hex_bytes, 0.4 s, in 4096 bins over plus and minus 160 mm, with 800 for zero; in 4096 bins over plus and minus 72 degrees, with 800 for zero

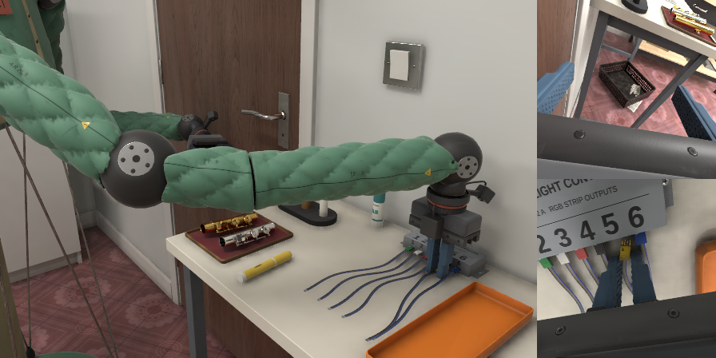R 303 465 750, 0 100 0, 59 0 -81, 12. L -135 456 1321, 55 26 -80, -79 -16 -59, 110. Camera 1328, 0 36 93, 100 0 0

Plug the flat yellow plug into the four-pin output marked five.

8097E98097FC7FE97FE43800800800800800800000
